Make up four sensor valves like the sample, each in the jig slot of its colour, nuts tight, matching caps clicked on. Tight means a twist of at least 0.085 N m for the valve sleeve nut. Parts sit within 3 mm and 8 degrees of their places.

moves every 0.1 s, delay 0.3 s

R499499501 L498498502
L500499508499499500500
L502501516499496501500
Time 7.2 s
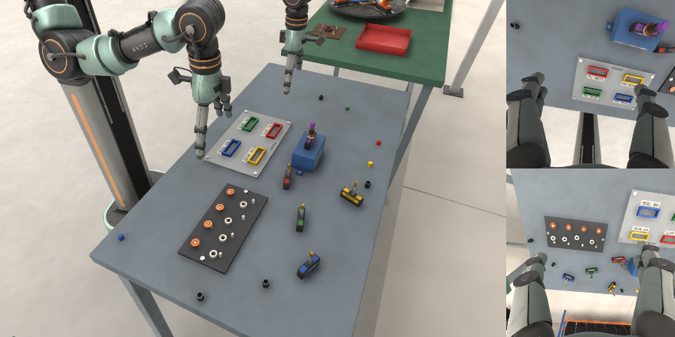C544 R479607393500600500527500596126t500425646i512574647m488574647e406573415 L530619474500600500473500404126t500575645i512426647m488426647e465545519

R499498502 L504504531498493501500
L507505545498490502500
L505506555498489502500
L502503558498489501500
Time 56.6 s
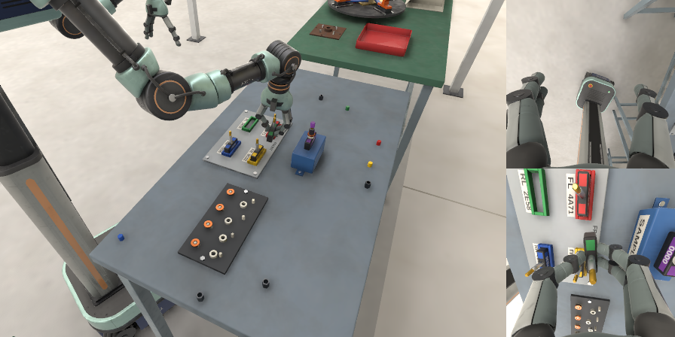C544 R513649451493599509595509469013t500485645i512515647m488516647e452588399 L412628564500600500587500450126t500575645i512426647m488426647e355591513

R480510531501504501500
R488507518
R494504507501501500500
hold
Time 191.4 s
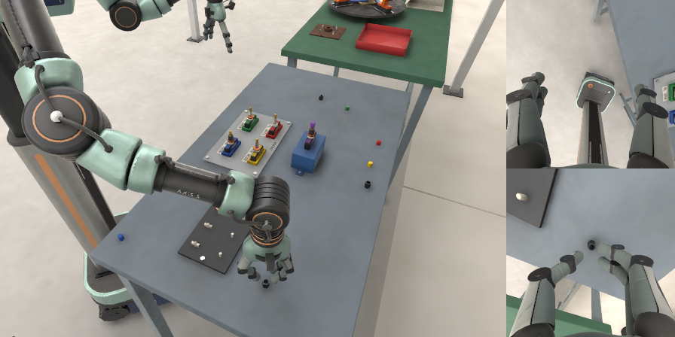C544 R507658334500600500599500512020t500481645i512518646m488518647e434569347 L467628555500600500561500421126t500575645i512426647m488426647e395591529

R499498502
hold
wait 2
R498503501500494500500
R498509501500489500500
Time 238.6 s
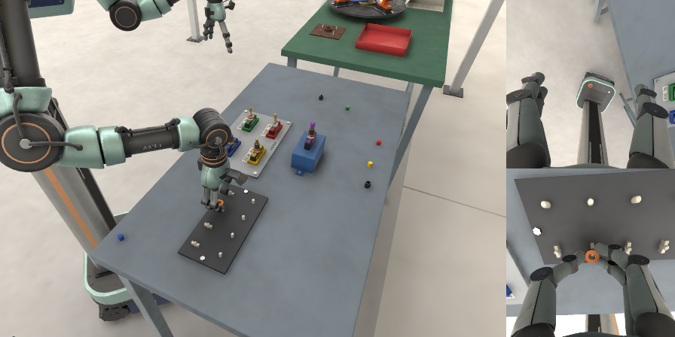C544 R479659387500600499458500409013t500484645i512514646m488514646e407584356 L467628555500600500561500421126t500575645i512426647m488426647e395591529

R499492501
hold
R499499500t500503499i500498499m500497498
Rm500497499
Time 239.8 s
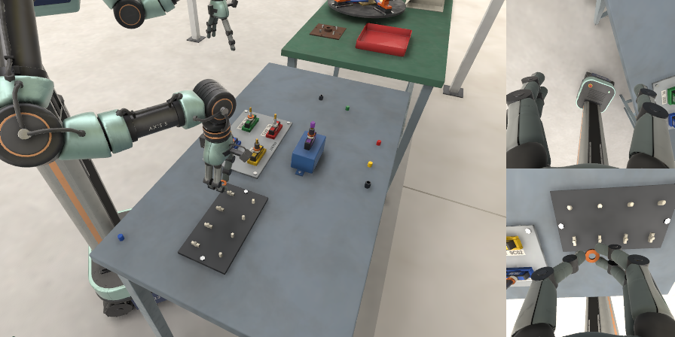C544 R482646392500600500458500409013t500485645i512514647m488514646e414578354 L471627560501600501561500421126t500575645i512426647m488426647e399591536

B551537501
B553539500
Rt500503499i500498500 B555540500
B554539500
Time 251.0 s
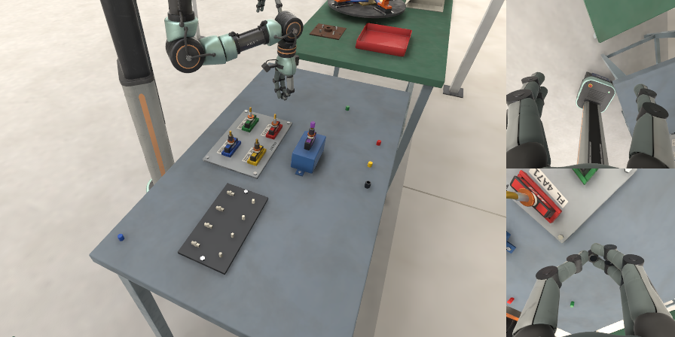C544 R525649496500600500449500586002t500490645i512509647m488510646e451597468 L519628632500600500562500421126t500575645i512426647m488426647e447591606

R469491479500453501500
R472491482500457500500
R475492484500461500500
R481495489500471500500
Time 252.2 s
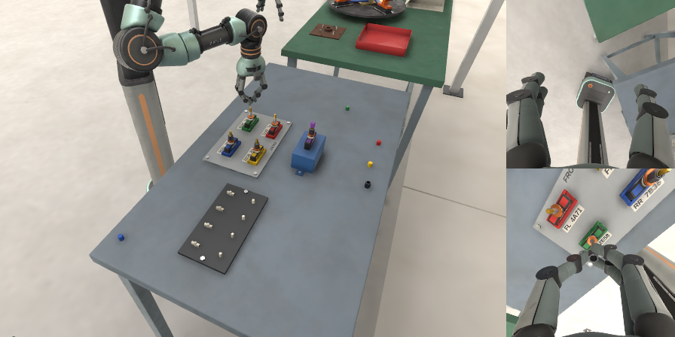C544 R499642479500600500405500469002t500490645i512509647m488510646e433580435 L520628632500600500562500421126t500575645i512426647m488426647e447591606

R499511499
R499512500
R499513500
R499512500
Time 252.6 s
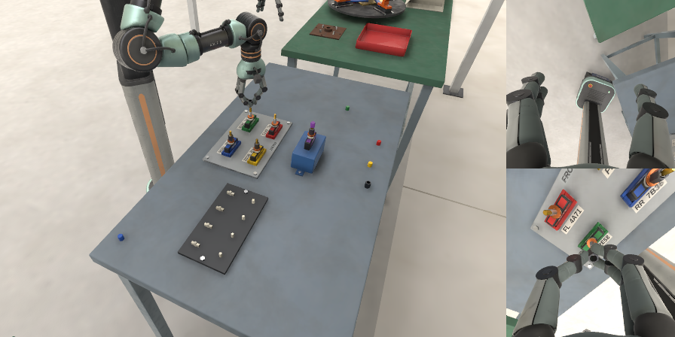C544 R499645479500600500405500468002t500490645i512509647m488510646e432581436 L519628632500600500562500421126t500575645i512426647m488426647e447591606

R499511500
R499510500
R499509500
R500507500
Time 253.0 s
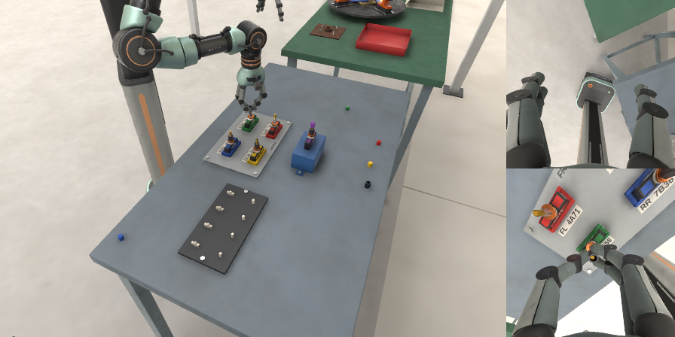C544 R499650479500600500405500468002t500490645i512509647m488510646e431582439 L519628632500600500562500421126t500575645i512426647m488426647e447591606

R500504499
hold
hold
R499500499500524500500t500510496i500492497m500493498
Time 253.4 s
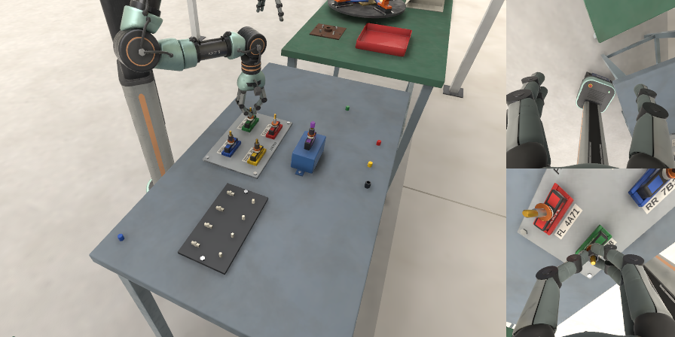C544 R499654479500600500405500468002t500490645i512509646m488510646e430583441 L519628632500600500562500421126t500575645i512426647m488426647e447591606

R499500498500547500500m500492497
R498500498500555499500
R498500498500555499500
R498500498500556500500
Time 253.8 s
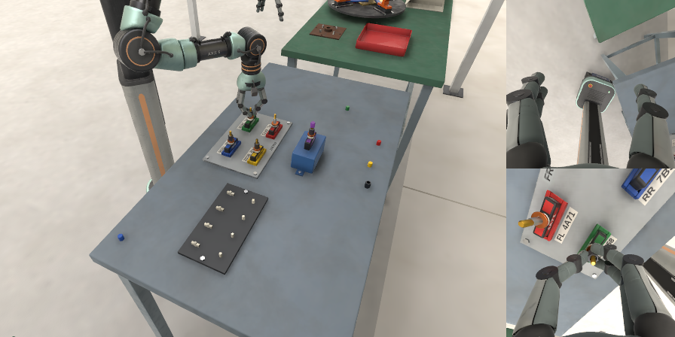C544 R499654479500600500400500503002t500490645i512508646m488510646e430583441 L519628632500600500562500421126t500575645i512426647m488426647e447591606

R498500499500557500500
R498500499500555500500
R497500499500556500500
R497500500500557500500
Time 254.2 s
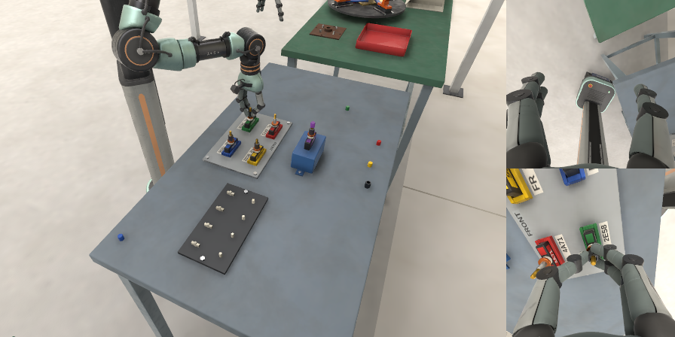C544 R498654478501600499435501576002t500490645i512508646m488510646e429583441 L519628632500600500562500421126t500575645i512426647m488426647e447591606

R497500500500556500500
R498500501500556499500
R498500501500556499500
R498500501501556500500
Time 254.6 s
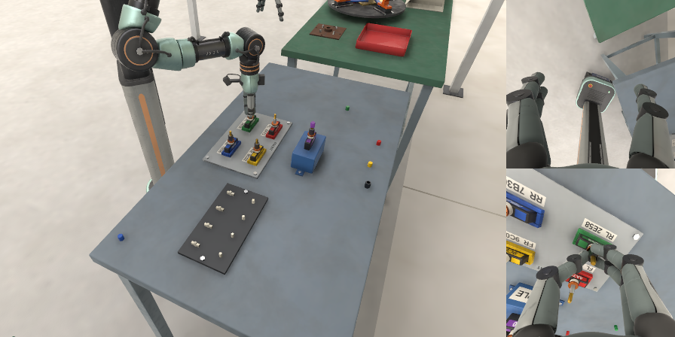C544 R498654478500600499514501599002t500490645i512508646m488510646e429583441 L519628632500600500562500421126t500575645i512426647m488426647e447591606

R499500501501557500500
R499500502500555500500
R499500502500556500500
R500500502500556499500
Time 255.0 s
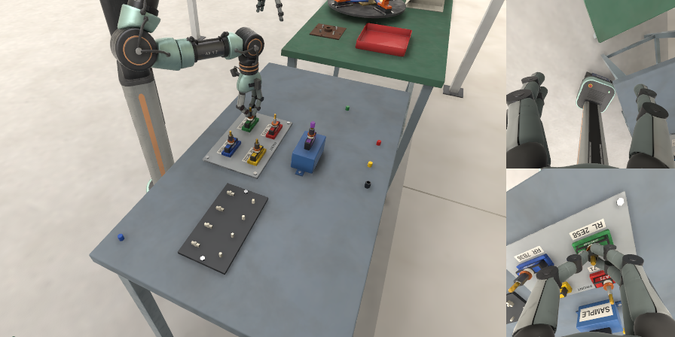C544 R497654479500600500577500564002t500490645i512508646m488510646e428583441 L519628632500600500562500421126t500575645i512426647m488426647e447591606

R500500501500556499500
R501500501500556500500
R501500501500556500500
R501500501500556500500
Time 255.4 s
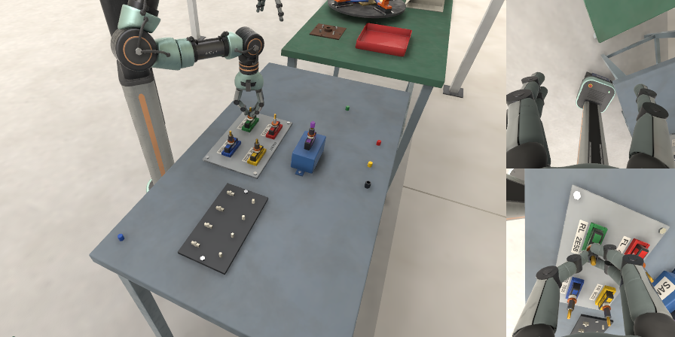C544 R497654479500600500599500485001t500490645i512508646m488510646e428583442 L519628632500600500562500421126t500575645i512426647m488426647e447591606

R501500500500557499500
R501500500500555499500
R501500500500555500500
R501500499500556500500
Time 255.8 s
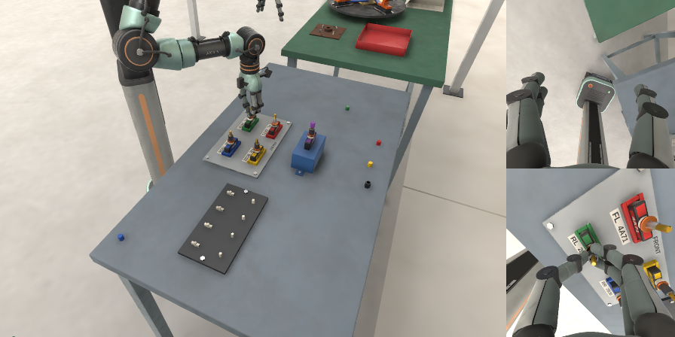C544 R498654480499600500553500415001t500490645i512508646m488510646e428584443 L519628632500600500562500421126t500575645i512426647m488426647e447591606

R501500498500557499500
R501500498500556499500
R500500498500552500500t500508497i500494498m500494498
R499500499500532500500t500503499i500498499m500498499
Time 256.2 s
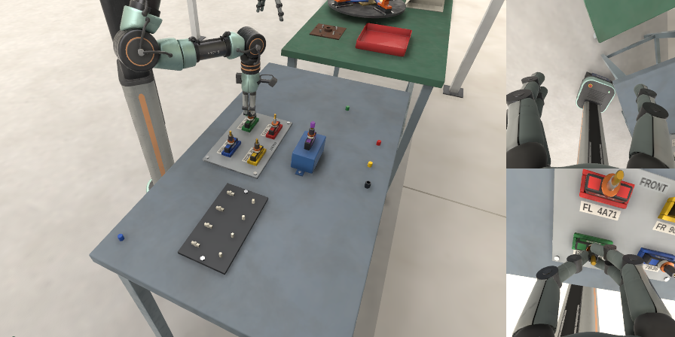C544 R498654480500600500473500404002t500490645i512508646m488510646e429584443 L519628632500600500562500421126t500575645i512426647m488426647e447591606

R498500500500506500500t500499500i500501500m500501500
R498500500500477500500t500498500i500502500m500502500
R498499500500455500500t500497500i500503500m500503500
R498499500500445500500t500496500i500504500m500505500
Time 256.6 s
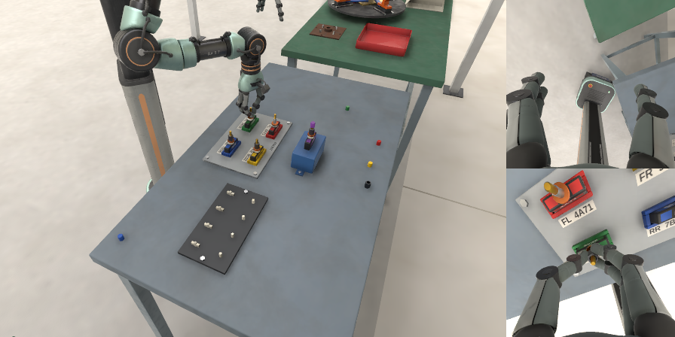C544 R499654479500600500425500434003t500489646i512509647m488510646e429584442 L519628632500600500562500421126t500575645i512426647m488426647e447591606

R498499500500443500500t500495499i500506499m500506500
R498499500500444500500t500496499i500505500m500505500
R498499500500445500500t500498499i500503500m500501500
R498500500500444500500
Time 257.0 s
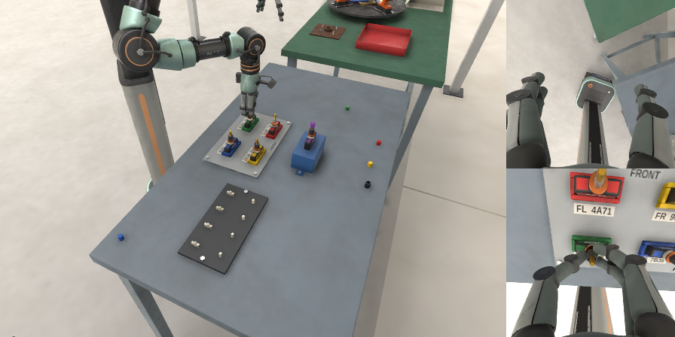C544 R498654479500600500491500400013t500484646i512513646m488515646e429584443 L519628632500600500562500421126t500575645i512426647m488426647e447591606

R498500499500444500500t500501500
R498499499500443500500
R499499499500444500500
R499499499500444500500
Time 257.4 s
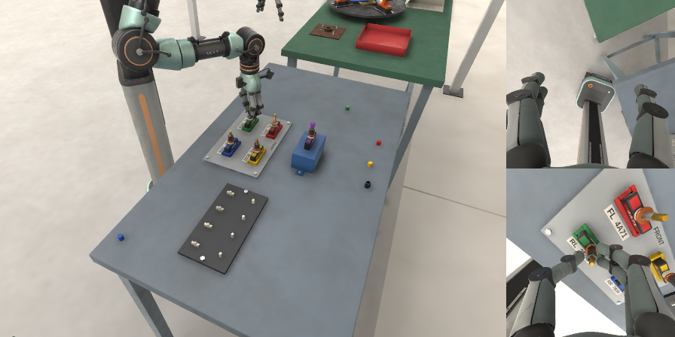C544 R498654479500600500568500427016t500482645i512516646m488516646e428583443 L519628632500600500562500421126t500575645i512426647m488426647e447591606

R499500499500444501500
R499500499500443501500
R499499499500444500500
R500499499500444500500
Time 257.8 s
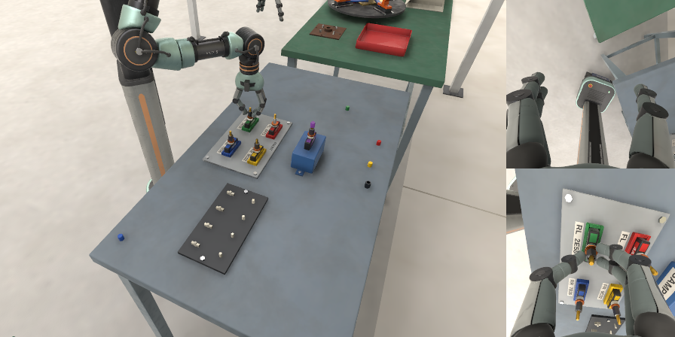C544 R497654479500600500600500503016t500483645i512516646m488516646e429583442 L519628632500600500562500421126t500575645i512426647m488426647e447591606

R500499499500444500500
R500499499500444500500
R500499499500443500500
R500500500500443500500
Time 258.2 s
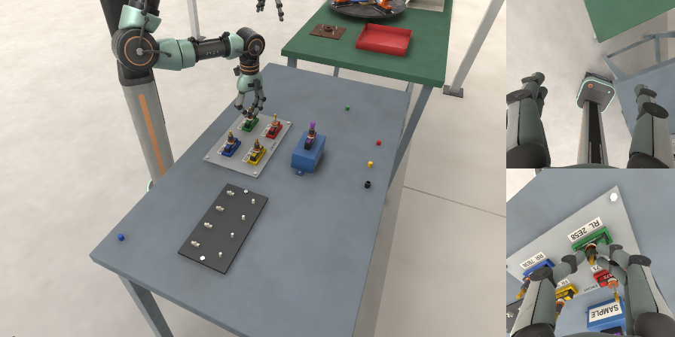C544 R498654479500600499573501569016t500483645i512516646m488516646e429583442 L519628632500600500562500421126t500575645i512426647m488426647e447591606

R500500500500443500500
R500499500500444500500
R500499500500443500500
R500499501500444500500
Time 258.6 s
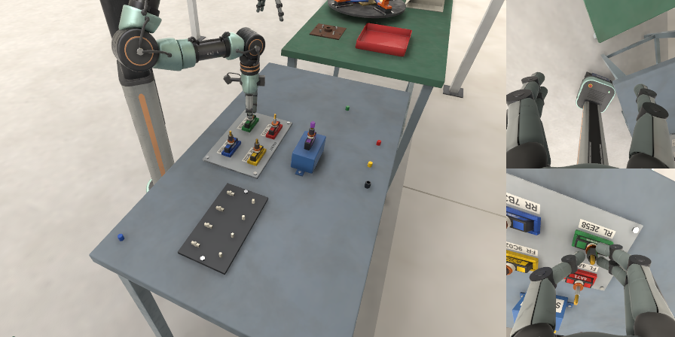C544 R498654478500600500486500599016t500483645i512516646m488516646e429583441 L519628632500600500562500421126t500575645i512426647m488426647e447591606

R500499501500444500500
R500499501500444500500
R500499501500444500500t500503500i500496500m500497500
R499500501500444500500t500504500i500495500m500496500
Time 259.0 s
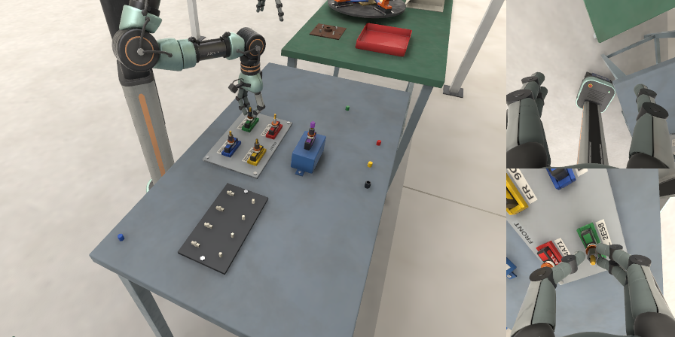C544 R498654479500600500422500563016t500483645i512516646m488516646e429583441 L519628632500600500562500421126t500575645i512426647m488426647e447591606

R499500501500448500500t500504500m500496500
R499499500500467500500t500504500i500495500m500496500
Rt500499500i500499500m500496500
Rt500502499i500498499m500499499
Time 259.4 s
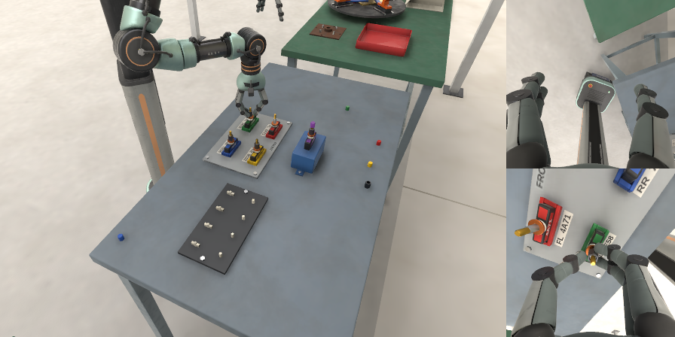C544 R499654479500600500403500476009t500486645i512512647m488513646e430583442 L519628632500600500562500421126t500575645i512426647m488426647e447591606

R499499500500500499500t500507497i500495497m500497498
Rt500511495i500493496m500495497
Ri500493497m500494498
Rm500493498
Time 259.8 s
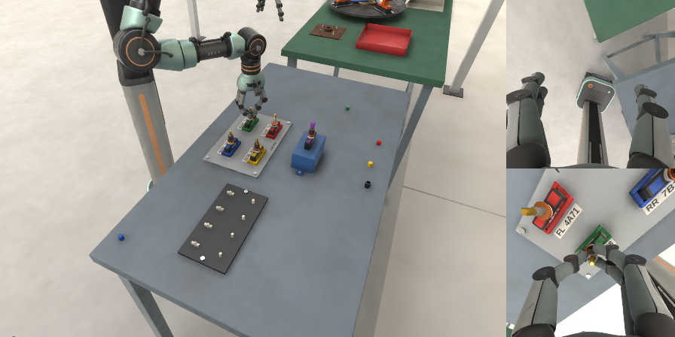C544 R499654479500600500406500466007t500487645i512511646m488512646e429583442 L519628632500600500562500421126t500575645i512426647m488426647e447591606

Rt500508497
R499500500500513500500i500496499m500492497
R499500499500535500500
R499500499500551500500
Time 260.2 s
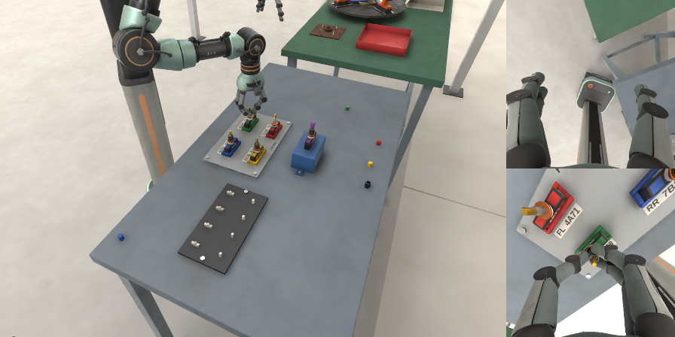C544 R499654479500600500406501466004t500489644i512508645m488512646e429583442 L519628632500600500562500421126t500575645i512426647m488426647e447591606

R499499499500555500500
R499499499500556500500t500508497m500491497
R499499499500556500500
R498499499500556500500
